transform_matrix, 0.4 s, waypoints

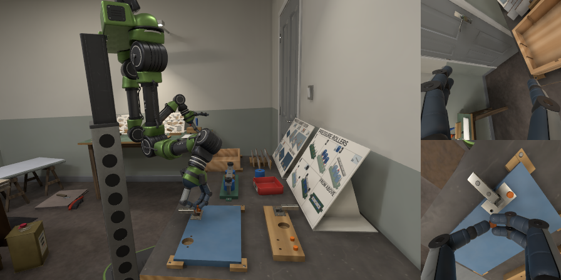R 116 -544 60, 0 0 -100, 96 27 0, 0, tips 0 -10 129, 12 7 130, -12 8 131. L 512 206 245, 86 1 -51, -49 -28 -83, 126, tips 0 75 145, 12 -74 147, -12 -74 147. Base. Camera -157 -1220 443, 44 88 -20, 89 -46 -5
right matrix: -0.274 0.962 -0.004 0.116 0.962 0.274 -0.001 -0.544 0.000 -0.004 -1.000 0.060; gripper: 0.000; thumb: 0.000 -0.010 0.129; index: 0.012 0.007 0.130; middle: -0.012 0.008 0.131
left matrix: 0.148 -0.487 0.861 0.512 -0.961 -0.276 0.009 0.206 0.233 -0.829 -0.509 0.245; gripper: 0.126; thumb: 0.000 0.075 0.145; index: 0.012 -0.074 0.147; middle: -0.012 -0.074 0.147
base: 0.000 0.000 0.000

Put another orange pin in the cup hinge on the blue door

right matrix: -0.270 0.963 -0.005 0.114 0.963 0.270 0.002 -0.540 0.003 -0.004 -1.000 0.054; gripper: 0.001; thumb: 0.000 -0.007 0.128; index: 0.012 0.005 0.129; middle: -0.012 0.005 0.130
left matrix: 0.148 -0.487 0.861 0.512 -0.961 -0.275 0.009 0.205 0.233 -0.829 -0.509 0.245
